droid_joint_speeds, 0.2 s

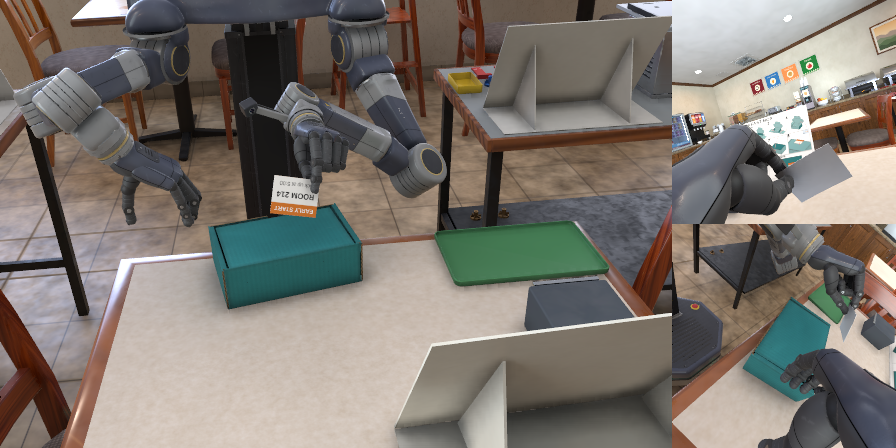R joints 29 91 -68 50 109 -106 -71, 545 -176 907, -7 -12 -99, -21 97 -11, 68, tips 15 5 125, 21 88 125, 4 89 125, -12 89 122, -28 91 109. L joints 21 45 -69 117 -29 -90 77, 544 72 932, 75 -9 -66, -64 -39 -67, 0, tips 16 -48 121, 16 -56 125, 7 -45 63, -10 -43 57, -22 -42 51. Torso joints 411. Base. Camera 1527 30 1428, -86 7 -50, 10 99 -4

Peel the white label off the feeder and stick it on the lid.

[0.00, 0.00, 0.00, 0.00, 0.00, 0.00, 0.00, 0.29, 0.000, 0.000, 0.000, 0.000, 0.000, 0.000, 0.000, 0.000, 0.000, 0.000, 0.000, 0.000, 0.000, 0.000, 0.000, -0.49, 0.35, 0.10, -0.16, 0.31, -0.55, -0.48, 1.00, 0.000, 0.000, 0.000, 0.000, 0.000, 0.000, 0.000, 0.000, 0.000, 0.000, 0.000, 0.000, 0.000, 0.000, 0.000, 0.002, 0.000, 0.000, 0.00]
